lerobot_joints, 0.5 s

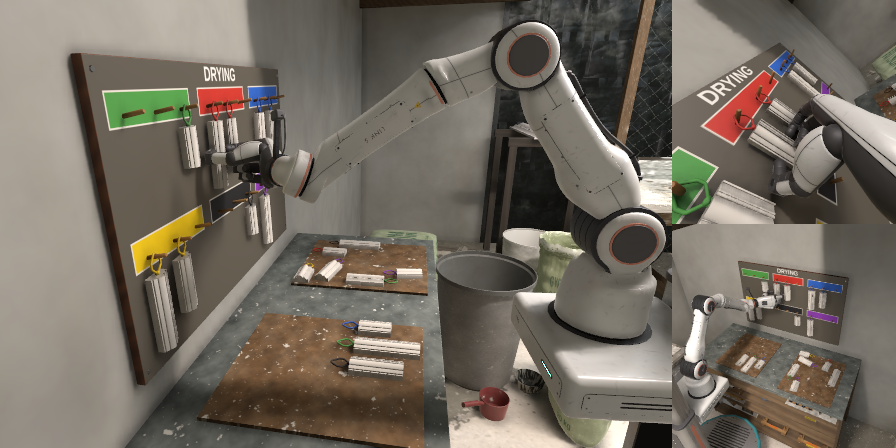R joints 2 28 97 75 -62 62, 857 -186 1235, 99 -14 -1, -14 -99 0, 30, tips 23 31 156, 23 102 158, 9 62 105, -14 58 93, -31 56 84. Torso joints 537. Base. Camera 490 741 1382, 9 -94 -32, -100 -9 -1
{"j1.pos": 2.0, "j2.pos": 27.9, "j3.pos": 96.9, "j4.pos": 75.1, "j5.pos": -61.9, "j6.pos": 61.9, "grip.pos": 22, "thumb_x.pos": 22.9, "thumb_y.pos": 31.0, "thumb_z.pos": 156.5, "index_x.pos": 22.9, "index_y.pos": 102.1, "index_z.pos": 158.1, "middle_x.pos": 9.2, "middle_y.pos": 61.6, "middle_z.pos": 105.4, "ring_x.pos": -14.0, "ring_y.pos": 57.8, "ring_z.pos": 92.7, "little_x.pos": -30.7, "little_y.pos": 56.0, "little_z.pos": 83.5, "t1.pos": 537.0, "forward.pos": 0.0, "left.pos": 0.0, "turn_left.pos": 0.0}

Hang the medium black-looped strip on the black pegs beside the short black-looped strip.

{"j1.pos": 1.2, "j2.pos": 21.4, "j3.pos": 106.2, "j4.pos": 76.7, "j5.pos": -61.6, "j6.pos": 60.4, "grip.pos": 24, "thumb_x.pos": 22.1, "thumb_y.pos": 29.0, "thumb_z.pos": 160.1, "index_x.pos": 21.9, "index_y.pos": 104.1, "index_z.pos": 162.1, "middle_x.pos": 9.2, "middle_y.pos": 61.7, "middle_z.pos": 104.9, "ring_x.pos": -14.0, "ring_y.pos": 57.4, "ring_z.pos": 93.8, "little_x.pos": -29.7, "little_y.pos": 55.0, "little_z.pos": 84.9, "t1.pos": 537.0, "forward.pos": 0.0, "left.pos": 0.0, "turn_left.pos": 0.0}
